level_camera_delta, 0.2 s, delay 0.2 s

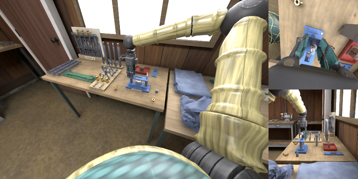R -24 392 617, 0 100 0, 33 0 95, 38. Base. Head -21 42. Camera 513, 0 67 74, 100 0 0

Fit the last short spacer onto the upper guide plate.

R506467497 B500500500
